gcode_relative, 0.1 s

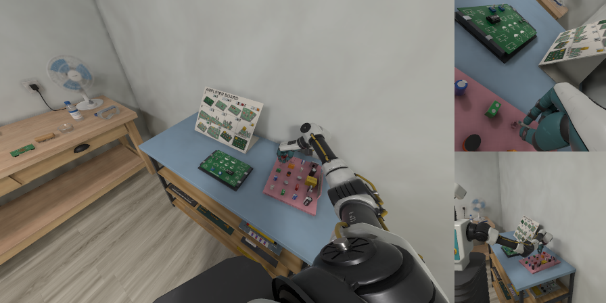R 459 -562 45, 0 0 -100, 82 58 0, 0, tips 15 36 125, 16 55 126, 6 44 73, -10 41 64, -21 39 58. Base. Head -26 41. Camera 84 -43 636, 65 -32 -68, -44 -90 1

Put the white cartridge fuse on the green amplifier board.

G4 P0
